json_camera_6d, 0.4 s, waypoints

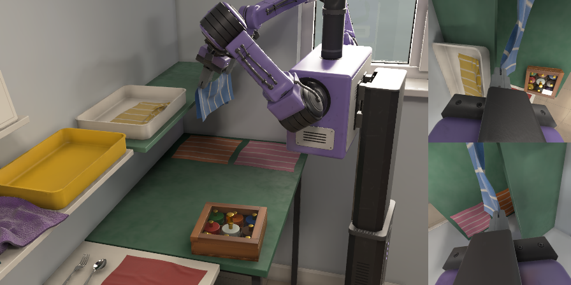R 49 -261 1783, -35 76 55, -82 -53 21, 2. L -36 -193 1634, -35 75 56, 82 54 -22, 2. Base. Camera 1709, -3 -91 -41
{"right": {"position": [0.049, -0.261, 1.783], "rotation": [-0.453, 0.379, -0.807, -0.821, -0.529, 0.213], "gripper": 0.002}, "left": {"position": [-0.036, -0.193, 1.634], "rotation": [0.461, -0.381, 0.801, 0.817, 0.535, -0.216], "gripper": 0.002}, "base": [0.000, 0.000, 0.000]}

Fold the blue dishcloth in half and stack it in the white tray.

{"right": {"position": [0.048, -0.260, 1.782], "rotation": [-0.455, 0.378, -0.806, -0.821, -0.530, 0.215], "gripper": 0.000}, "left": {"position": [-0.037, -0.192, 1.632], "rotation": [0.464, -0.380, 0.800, 0.816, 0.536, -0.218], "gripper": 0.000}, "base": [0.000, 0.000, 0.154]}
